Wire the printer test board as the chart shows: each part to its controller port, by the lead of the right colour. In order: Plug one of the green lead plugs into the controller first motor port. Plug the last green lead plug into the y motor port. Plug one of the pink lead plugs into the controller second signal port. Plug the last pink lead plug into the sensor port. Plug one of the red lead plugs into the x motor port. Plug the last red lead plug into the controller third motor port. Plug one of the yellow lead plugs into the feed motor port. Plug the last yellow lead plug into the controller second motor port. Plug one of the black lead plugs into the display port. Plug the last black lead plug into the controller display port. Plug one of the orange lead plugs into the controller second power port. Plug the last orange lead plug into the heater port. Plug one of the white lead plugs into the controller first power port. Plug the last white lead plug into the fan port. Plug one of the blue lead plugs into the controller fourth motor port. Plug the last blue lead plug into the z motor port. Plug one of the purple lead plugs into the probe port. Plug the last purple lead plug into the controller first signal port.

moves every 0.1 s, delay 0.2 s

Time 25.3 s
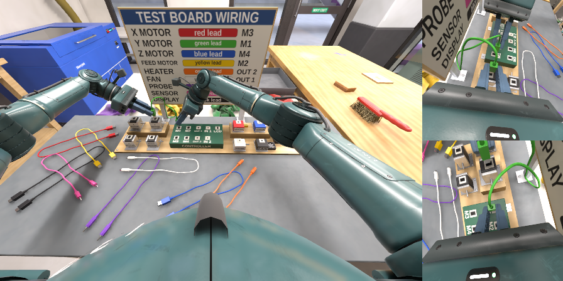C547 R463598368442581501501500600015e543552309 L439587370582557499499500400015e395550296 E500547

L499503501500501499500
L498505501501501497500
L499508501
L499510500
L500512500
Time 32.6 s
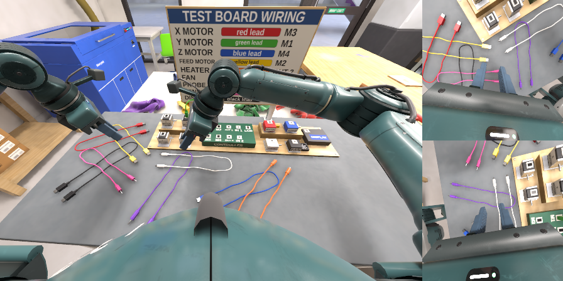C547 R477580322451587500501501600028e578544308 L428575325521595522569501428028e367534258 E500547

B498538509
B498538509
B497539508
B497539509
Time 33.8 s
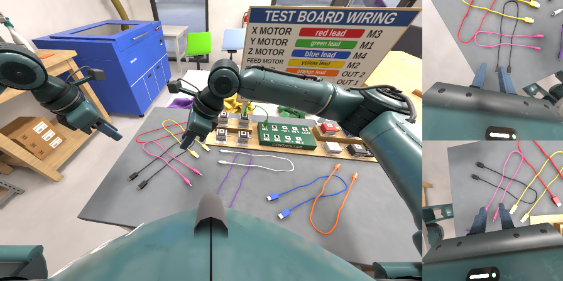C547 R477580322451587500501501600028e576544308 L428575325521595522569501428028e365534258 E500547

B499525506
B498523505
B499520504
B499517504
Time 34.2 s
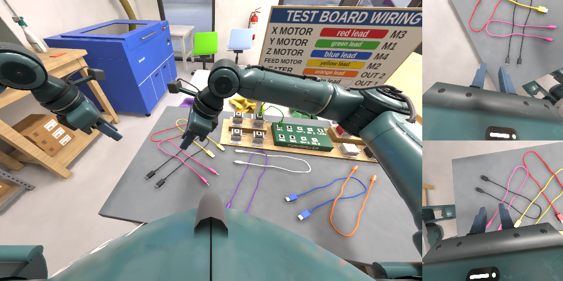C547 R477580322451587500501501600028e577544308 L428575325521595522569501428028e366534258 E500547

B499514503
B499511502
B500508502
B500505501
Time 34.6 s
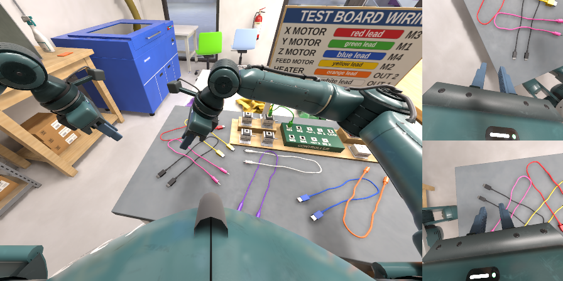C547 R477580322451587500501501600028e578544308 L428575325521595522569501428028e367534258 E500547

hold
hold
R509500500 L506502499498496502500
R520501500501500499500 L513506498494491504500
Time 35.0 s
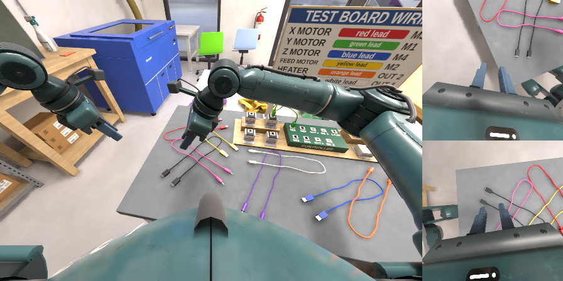C547 R477580322451587500501501600028e578544308 L428575325521595522569501428028e367534258 E500547

R537502500501500497500 L524510495489485508500
R551502500500500496500 L533514493485479511500
R559502499499500496500 L539516492482475511500
R562502499500500496500e546497472 L541516491480473510500e542492555
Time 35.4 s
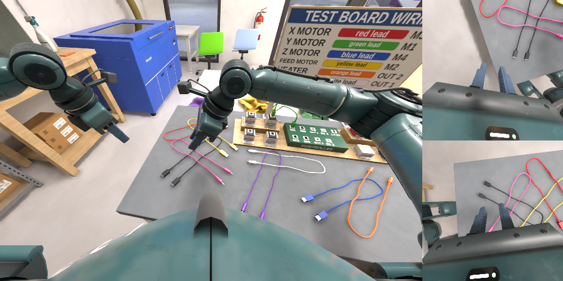C547 R489580322453588501502499600028e590544303 L436579323510599512580500440028e375531274 E500547

R562503499500500495500e544495468 L542516489479473508500e545497548
R562503499499499495500e540496466 L543515489479473506528e544503540
R562503500499499495500e537497464 L545515489477473503500e541509533
R562502500500500495500 L546514490477473501500
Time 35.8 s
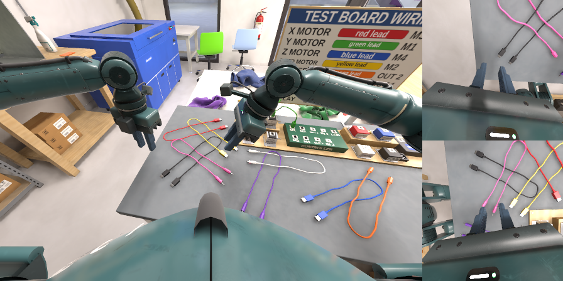C547 R516581321459591501502500600028e610543289 L454585319496598482597500476029e393530295 E500547

R562502499500500495500 L547514490478473499500
R561502499500500496500 L548513490478473496500
R562503500500500496500 L549513491478473494500
R562503500499500495500 L549513492479473492500e514527505
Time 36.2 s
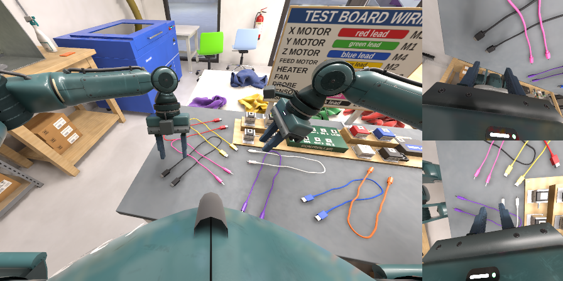C547 R544582321465594501501500600028e623542272 L475591315509586450598500517056e408538304 E500547

R561502500499500495500 L547513494481474490500e507529500
R560502500500500495500 L542514495482475489500e503532497
R549502499500500496500 L530514497487481490500e498527494
R535501499500500497500 L517512499492487492500
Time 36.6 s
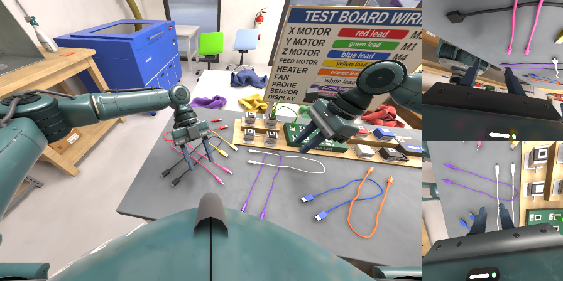C547 R571583321471596500502500600028e629541257 L496597312541564436584501554056e412551305 E500547

R517501500 L506507500497493496500
R505501501
hold
hold
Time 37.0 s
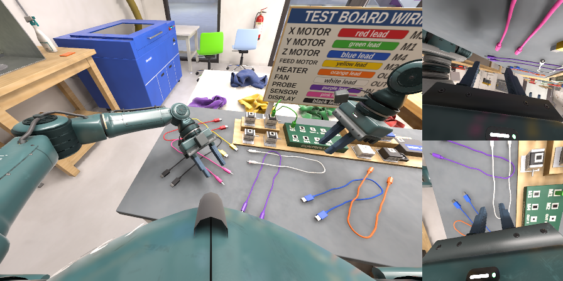C547 R584584321474597500501500600028e631540253 L502601312557553437574500568056e411557304 E500547

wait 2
R499499500
hold
R499500500
hold
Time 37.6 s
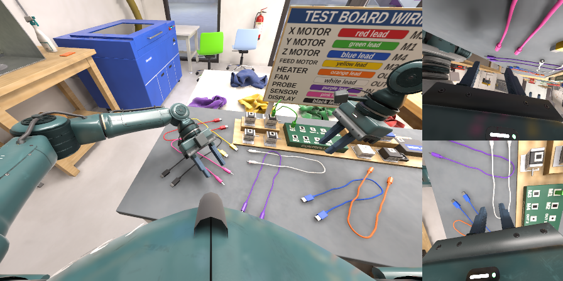C547 R584584321475597500501500600028e631540253 L502601312557553438574500568056e411557304 E500547

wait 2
L503506499500500499472
L505513498
L506522496
L506527496
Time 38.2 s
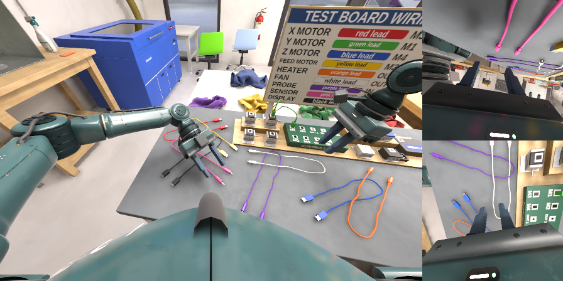C547 R584584321475597500501500600028e631540253 L503604311558553438574499568044e412558303 E500547

L505523497500499500500
L502514499500499500472
L500507500
L500503500
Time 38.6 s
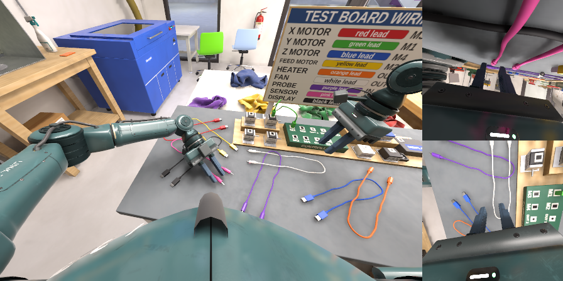C547 R584584321475597500501500600028e631540253 L505613310558553438573500568024e415564303 E500547

hold
hold
hold
hold
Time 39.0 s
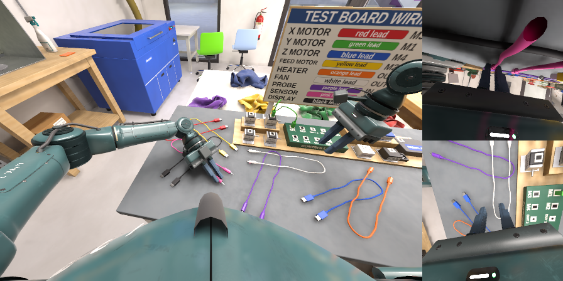C547 R584584321475597500501500600028e631540253 L505614310558553438573500568011e415564303 E500547

hold
R501500500
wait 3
L500494500
R500500501 L497484501501502502500
R500500501500500499500 L490470507505506505500e498472508
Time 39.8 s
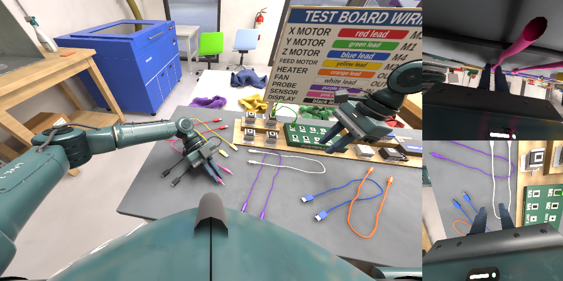C547 R584584321475597500501500600028e631540253 L505613310558553438573500568011e414563303 E500547

L482459514509511508500
R500500500500500499500 L472454522513516510500
L465454528517519511500
R500500500500500499500 L462454531519520510500
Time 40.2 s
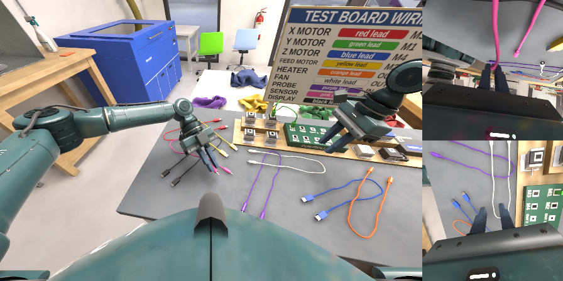C547 R584584321476597500501500600028e630540254 L497597316542566438583500556011e414549306 E500547

L462453533519521509500e506454502
R500500500500500499500 L463452534520521508500
R501500500500500499500 L464452534521520507500
R501500500500500499500 L463452534521520505500
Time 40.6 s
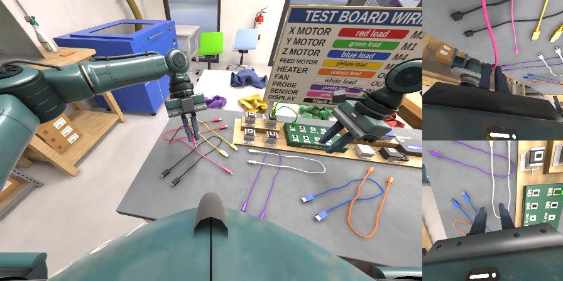C547 R584584321477597500502500600028e630540254 L481576329515587452596499528011e416529307 E500547

R500500499500500499500 L464451534521520503500
R500500500500500498500 L468448532521520502500e492468488
R501500500 L474446529521520500500e492462484
L481441523521520498500e491464481
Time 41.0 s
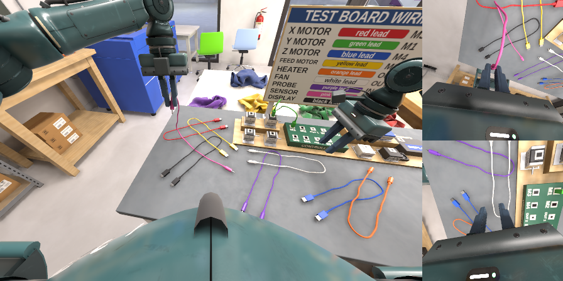C547 R584584321479598500502500600028e630540254 L466554343500598480600499498011e413515303 E500547

R500501499500500499500 L488438517521520497500e491472482
R500500500 L493435514521520495500e491477483
R500500500500500499500 L495433513520520493500e492480484
L497433511519520491500e495483486
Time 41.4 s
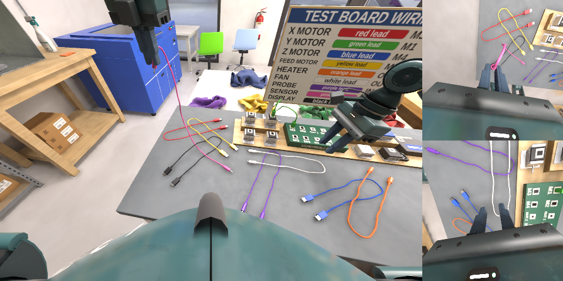C547 R584584321480598501502500600028e630540254 L459527352504599512595500468011e410502295 E500547

R501500500500500499500 L498433510519520490500e497486488
R501500500500500498500 L500435508518520489500e499488490
L505440503517520488500e499490492
R500500500500500499500 L519454490516520486500
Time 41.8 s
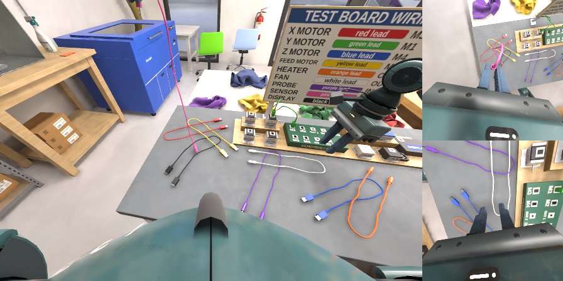C547 R585584321482598500502500600028e630540255 L458498356527590535580499441011e408495290 E500547

L534468476515520484500
R500500500500500499500 L546480465514520483500
L552486457512520482500
R501500500500500499500 L555489453511521481500
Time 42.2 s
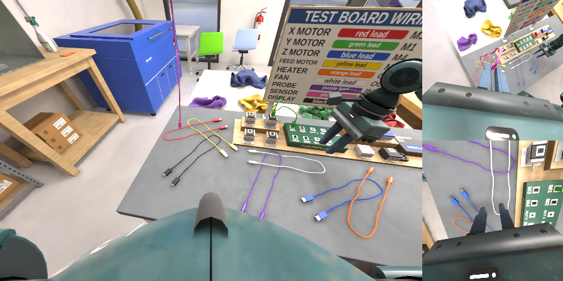C547 R585584321484599501502500600028e630540255 L475482344561568541556500417011e403497288 E500547

L555490452509521480500
R500500500500500499500 L554490452507521480500
R500501501500500498500 L554489450506521479500e504519513
L554489450504521478500e509518515
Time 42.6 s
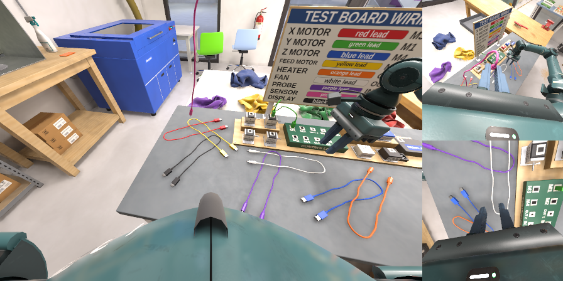C547 R585584321485599500502500600028e630540255 L495477326585545529532500405011e399506291 E500547

R501500500500500499500 L551489451502520479500
L541491460501517483500
L529495471500512487500
L515498485500507493500
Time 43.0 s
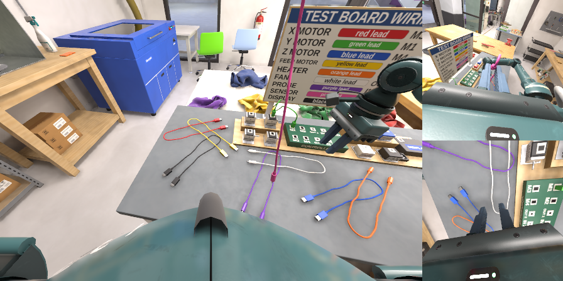C547 R585584321487599500502500600028e630540256 L516472306599517504504500400011e405513298 E500547

hold
hold
hold
hold
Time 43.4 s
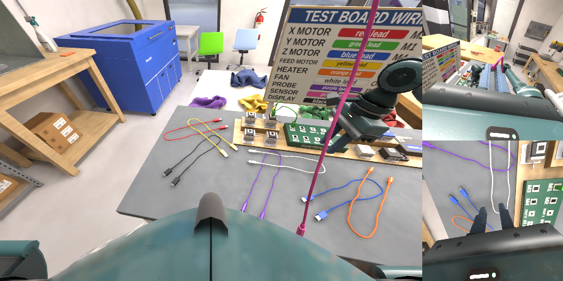C547 R585584321487599501502500600028e630540256 L520472302599510498498500400011e408515301 E500547

hold
hold
hold
hold
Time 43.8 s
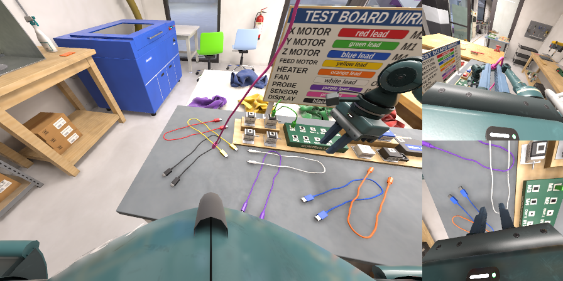C547 R585584321487599501502500600028e630540256 L520472302599511498498500400011e408515301 E500547

hold
hold
B500499500
B500496499
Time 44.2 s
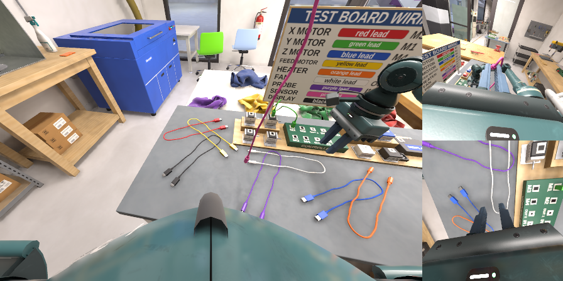C547 R585584321487599500502500600028e630540256 L520472302599511498498500400011e408515301 E500547

L501500500 B501491497
B502487496
B502483495
B502480494
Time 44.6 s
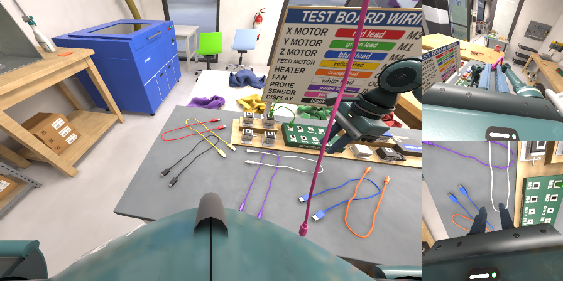C547 R585584321487599501502500600028e629540256 L520472302599511498498500400011e407515300 E500547

B502476492
B502473491
B503470491
B503468491
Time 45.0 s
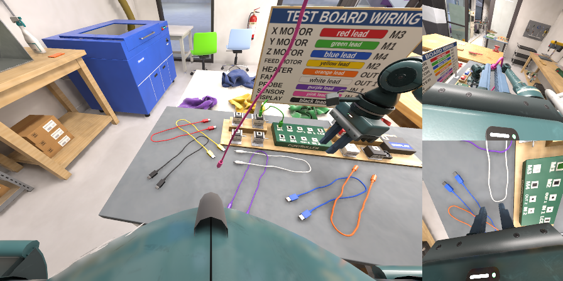C547 R585584321487599501502500600028e630540256 L520472302599511498498500400011e408515301 E500547

B503466490
B503465489
B504463488
B504462488
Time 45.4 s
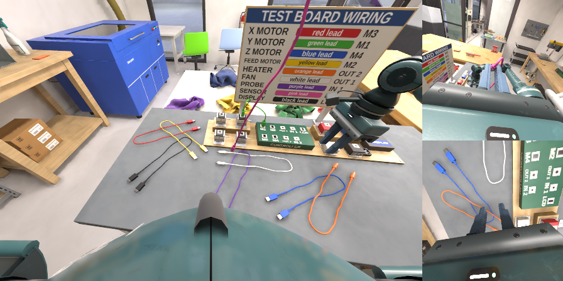C547 R585584321487599501502500600028e630540256 L520472302599511498498500400011e408515301 E500547

B504462489
B503463489
B503463489
B503464489
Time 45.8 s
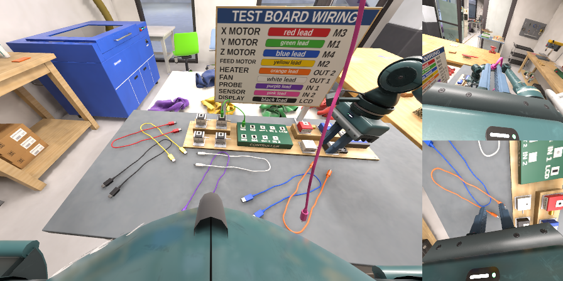C547 R585584321487599500502500600028e628540256 L520472302599511498498500400011e406515300 E500547

B504466489
B503468490
B503470491
B503473492
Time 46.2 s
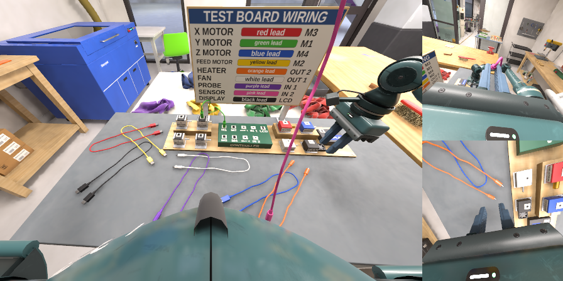C547 R585584321487599500502500600028e630540256 L520472302599511498498500400011e408515300 E500547

B503476492
B502479493
L499500500 B501482495
B501486496
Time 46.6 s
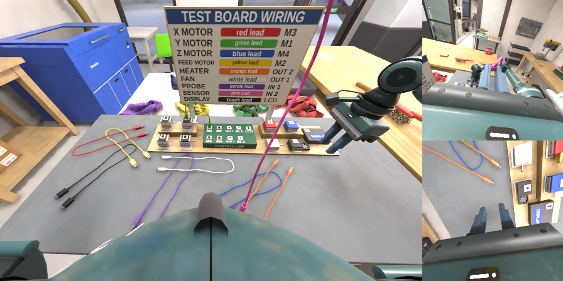C547 R585584321487599500502500600028e630540256 L520472302599511498498500400011e408515300 E500547

B501491497
B501495498
hold
hold
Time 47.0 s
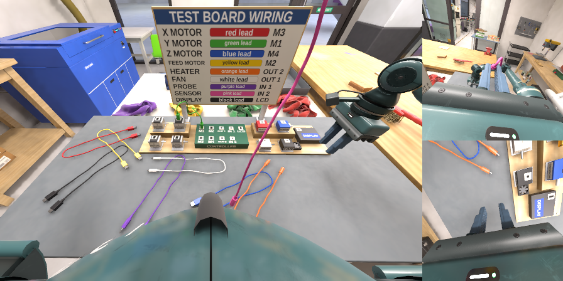C547 R585584321487599500502500600028e630540256 L520472302599511498498500400011e408515300 E500547

hold
hold
hold
L502501500
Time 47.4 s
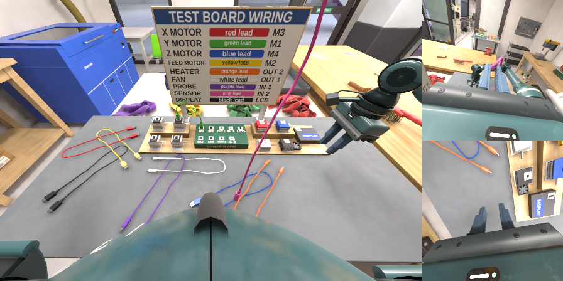C547 R585584321487599500502500600028e630540256 L520472303599511498498500400011e408515301 E500547

L508505498500501502500
L517510495500502504500
L531519491501503508500
R501500499 L544527488501504512500
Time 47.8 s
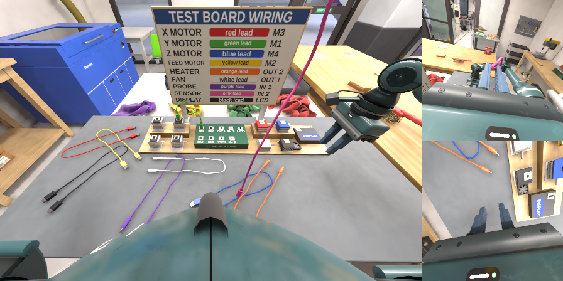C547 R585584321487599500502500600028e630540256 L524474302599514497497500400011e411514302 E500547

R501500499500500499500 L551532487501505513500e541484507
R501500499 L553534486501506513500e545485505
L549535486501506514500
L542536488502505514500
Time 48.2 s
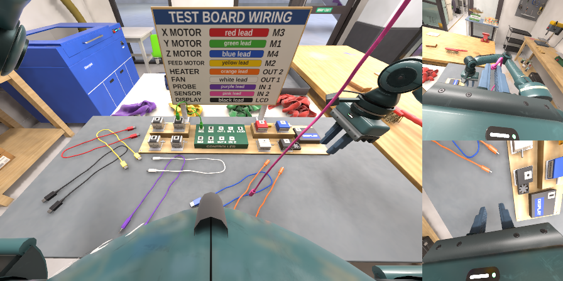C547 R585584321488599500502500600028e630540256 L544487296594532490489500401011e428508305 E500547

R500500499500500499500 L520539493503505513500
R500500499 L495542497503505513500
L472543502502505514500e484511504
R500499499 L456540505503506514500e472513503
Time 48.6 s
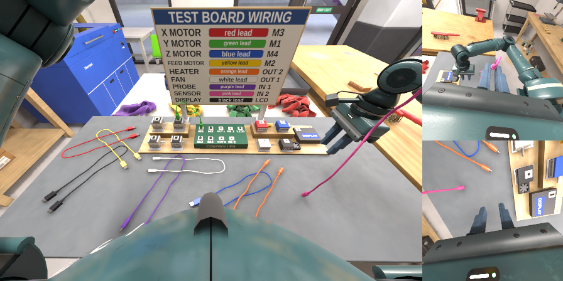C547 R585584320489599500502500600028e630540256 L554505293584551484481501402011e439508306 E500547

R501500499500500499500 L446529507503506514500e465511500
L440518508503506514500e463506496
R500500499 L436511508504506514500e464503493
L434509508504505514500e464502490
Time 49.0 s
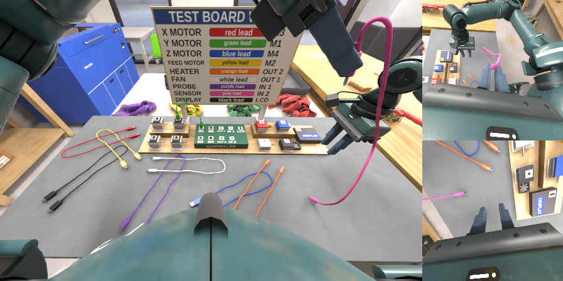C547 R586584320489599500502500600028e630540256 L532518295571568480473500404011e425513306 E500547

R500500499500500499500 L434507509505505514500e465501488
L434507509505506514500e467501487
R501500500 L435509509505506514500e468501485
R501500499 L437513509505506514500
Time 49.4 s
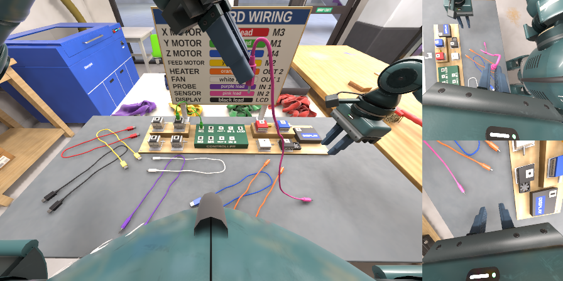C547 R586584320490600501502500600028e630540256 L503522299554582480464500407011e409514301 E500547

R501500499500500499500 L445524508506506514500
L452536507506506514500
R500500500 L459547506506506513500
R500500499 L464553506507505513500e477520488
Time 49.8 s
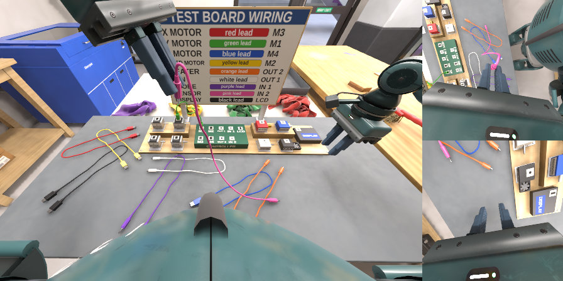C547 R586584320491600501502500600028e630540255 L479532302534592483456500410011e397519295 E500547

R500499499500500499500 L465555506507505513500e479519487
R501499499 L466555506507506512500e479521486
L466556506507506512500e480521485
R500501499499500499500 L466555506508506512500
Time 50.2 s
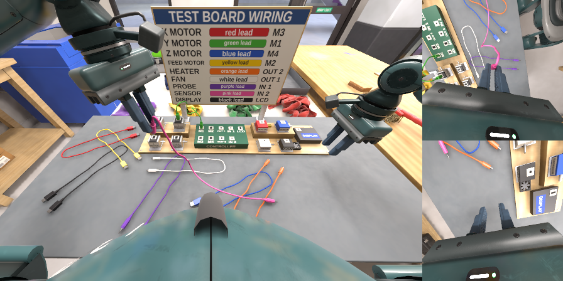C547 R586584319492600501502500600028e630540255 L463556305515598491449500414011e387528290 E500547

L466554506508506512500
L468552506508505511500
L474542505507504509500
R501499499 L482529503505503507500
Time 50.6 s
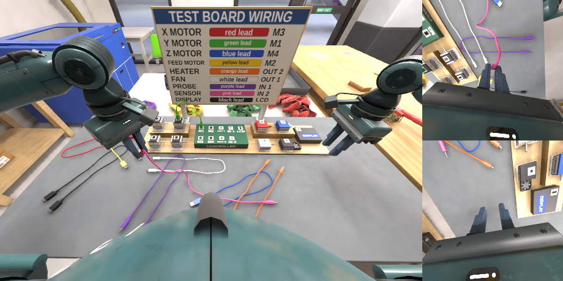C547 R586584319493600500502500600028e630540256 L448581308497600502442500419011e380537282 E500547

L491515502503502504500
R500500500 L497505501501501501500
hold
hold
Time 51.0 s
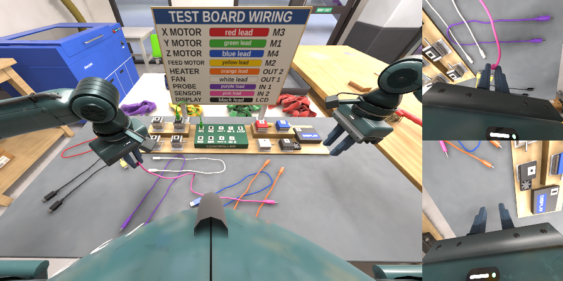C547 R586584319493600500502500600028e630540255 L443589309491599507439500421011e378540280 E500547

hold
hold
L501499500
hold
L500499500
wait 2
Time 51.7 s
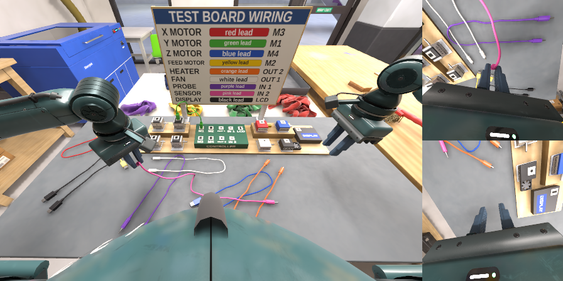C547 R586584319493600500502500600028e630540256 L443588309491599507439500421011e378540280 E500547

hold
R491504497501500498500 L505502505
R479509493501500497500 L511504511
R462517487500501495500 L519506520
R450522483500501494500 L525508526
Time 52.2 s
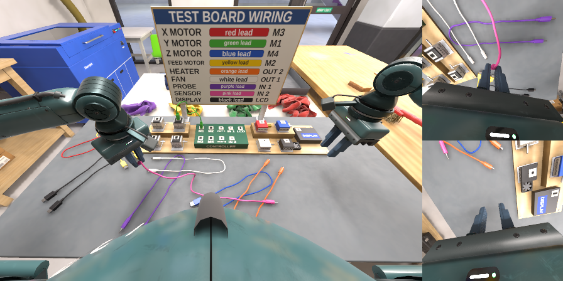C547 R582586317495600501502499600028e629540257 L446589311491599507439500421011e380541283 E500547

R453521484500501495500 L524508524
R465515487500501496500 L518506518e517501516
R482508493 L509503510e509498508
R494503498 L503501503
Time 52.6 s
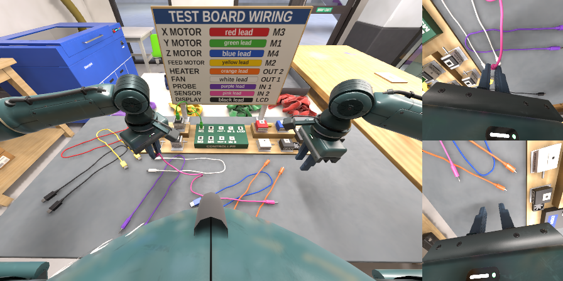C547 R563594311503600501503499600028e624544269 L455593321491599506439499421011e390543292 E500547

L500500500500501500500
R500499500
hold
hold
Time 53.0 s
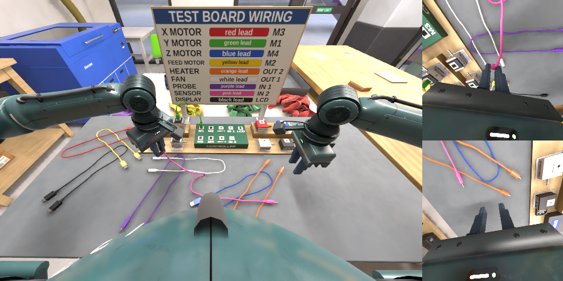C547 R561595310504600501503499600028e624545270 L456593322491599507438500421011e390542293 E500547

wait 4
B496499503
B484498510
B471497519
B466497523
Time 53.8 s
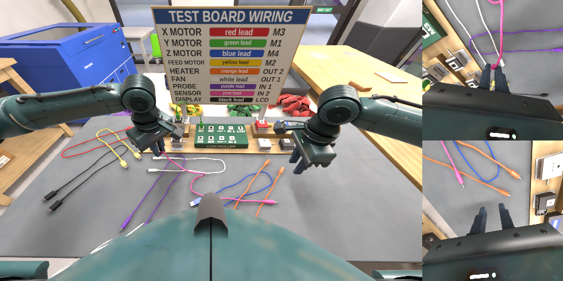C547 R561595310504600500503500600028e623545269 L456593322491599506438499421011e390542290 E500547

B472498518
B487499508
hold
L500501502
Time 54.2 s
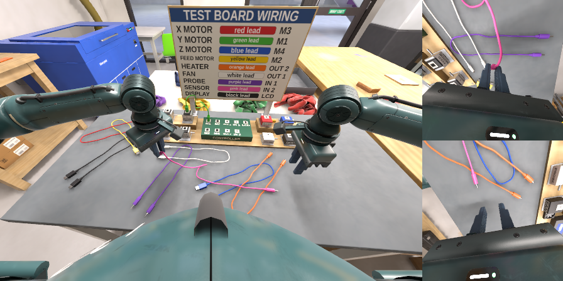C547 R561594311504600501503499600028e624545271 L456592322491599507438500421011e390542294 E500547

hold
hold
hold
hold
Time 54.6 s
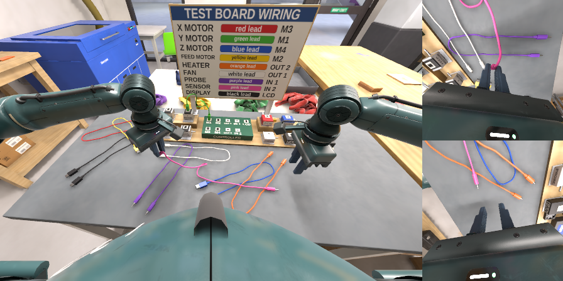C547 R561594310504600501503499600028e624545270 L456592322491599506438500421011e390542293 E500547

hold
hold
R495501498500501494528
R489503495499502487500
